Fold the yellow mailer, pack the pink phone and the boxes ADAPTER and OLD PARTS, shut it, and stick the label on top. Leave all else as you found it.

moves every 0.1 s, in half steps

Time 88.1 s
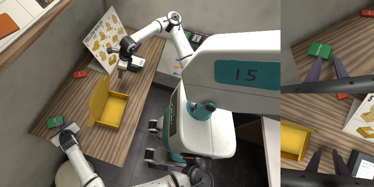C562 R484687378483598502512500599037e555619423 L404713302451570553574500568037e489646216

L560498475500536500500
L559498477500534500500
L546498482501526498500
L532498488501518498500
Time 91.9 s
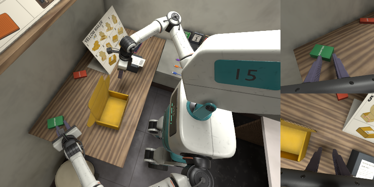C562 R484687378483598502512500599037e555619423 L402712300443557559572500570036e490647210

L556502464
L555502466e527504442
L554500465
L551498466
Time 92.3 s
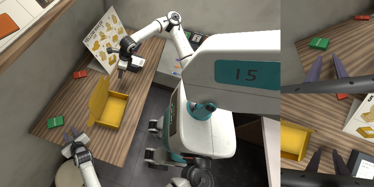C562 R484687378483598502512500599037e555619423 L414712292443557559572500570036e497648197

L541500473
L528500482
L514486493
L505472498500500500540
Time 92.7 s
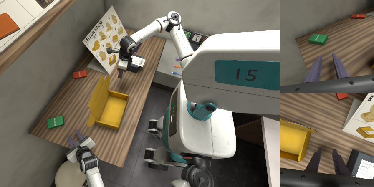C562 R484687378483598502512500599037e555619423 L421711288443557559572500570036e501649190

L502456501500500500540
L498452499500500500540e499462497
L500470500500500500540e497470501
L499490502500500500527e499492502
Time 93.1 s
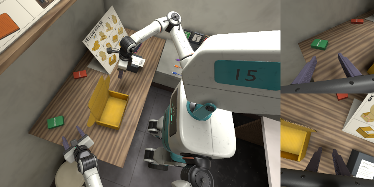C562 R484687378483598502512500599037e555619423 L421703288442557559572500570074e501643189

Le500502500
hold
hold
hold
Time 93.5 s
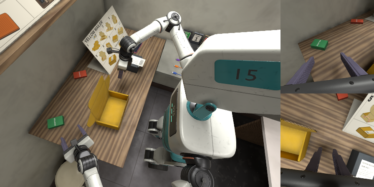C562 R484687378483598502512500599037e554619423 L421703288443557559572500570090e501643189

L475500506502500501534
L448504518504502502500
L428508537507502503500
L415508551508500506500
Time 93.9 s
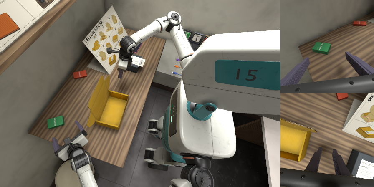C562 R484687378483598502512500599037e554619423 L411703292443554561572499569124e496643197

L410506557509498509500
L410504557507498510500
L425504547505498509500
L450508532
